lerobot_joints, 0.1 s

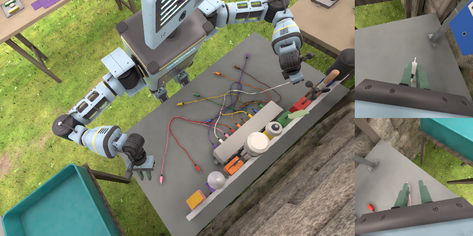R joints 116 86 -91 128 60 -84 82, 443 -468 137, 38 -31 -87, -63 -78 0, 26. L joints 110 60 -88 105 57 -95 103, 545 423 112, 25 43 -86, 86 -50 0, 13. Torso joints 413. Base. Camera 681 -303 972, -40 14 -90, 61 78 -16
{"right_j1.pos": 115.6, "right_j2.pos": 86.5, "right_j3.pos": -90.8, "right_j4.pos": 127.6, "right_j5.pos": 59.9, "right_j6.pos": -84.4, "right_j7.pos": 81.6, "right_grip.pos": 23, "left_j1.pos": 110.1, "left_j2.pos": 60.2, "left_j3.pos": -88.1, "left_j4.pos": 104.5, "left_j5.pos": 57.1, "left_j6.pos": -95.1, "left_j7.pos": 103.4, "left_grip.pos": 11, "t1.pos": 412.7, "forward.pos": 0.0, "left.pos": 0.0, "turn_left.pos": 0.0}

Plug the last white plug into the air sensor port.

{"right_j1.pos": 115.6, "right_j2.pos": 86.5, "right_j3.pos": -90.8, "right_j4.pos": 127.6, "right_j5.pos": 59.9, "right_j6.pos": -84.4, "right_j7.pos": 81.6, "right_grip.pos": 23, "left_j1.pos": 110.2, "left_j2.pos": 55.0, "left_j3.pos": -86.4, "left_j4.pos": 109.0, "left_j5.pos": 57.3, "left_j6.pos": -98.1, "left_j7.pos": 103.7, "left_grip.pos": 0, "t1.pos": 412.8, "forward.pos": 0.0, "left.pos": 0.0, "turn_left.pos": 0.0}
